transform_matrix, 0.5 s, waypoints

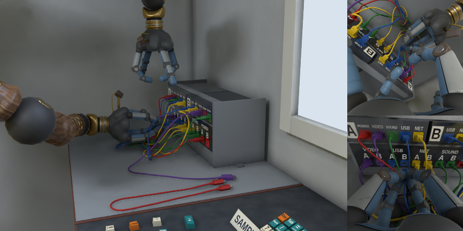R 600 448 871, 94 32 -10, 17 -72 -68, 1, tips 0 -9 178, 11 1 178, 1 12 179, -12 -1 178. L 603 432 1030, 0 0 -100, -89 -45 0, 27, tips 0 24 163, 146 0 158, 0 -23 162, -146 0 158. Base. Camera 727 -830 1209, -5 97 -23, 100 5 -3
right matrix: 0.283 0.172 0.944 0.600 -0.623 -0.715 0.317 0.448 0.729 -0.678 -0.095 0.871; gripper: 0.001; thumb: 0.000 -0.009 0.178; index: 0.011 0.001 0.178; middle: 0.001 0.012 0.179; ring: -0.012 -0.001 0.178
left matrix: 0.454 -0.891 -0.002 0.603 -0.891 -0.454 -0.002 0.432 0.001 0.003 -1.000 1.030; gripper: 0.027; thumb: 0.000 0.024 0.163; index: 0.146 0.000 0.158; middle: 0.000 -0.023 0.162; ring: -0.146 0.000 0.158
base: 0.000 0.000 0.000

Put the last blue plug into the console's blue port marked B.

right matrix: 0.283 0.170 0.944 0.605 -0.623 -0.716 0.316 0.449 0.729 -0.677 -0.097 0.868; gripper: 0.000; thumb: 0.000 -0.001 0.173; index: -0.003 0.000 0.170; middle: 0.000 -0.003 0.170; ring: 0.001 0.000 0.171
left matrix: 0.254 -0.967 0.001 0.605 -0.967 -0.254 -0.001 0.446 0.001 -0.001 -1.000 1.018; gripper: 0.028
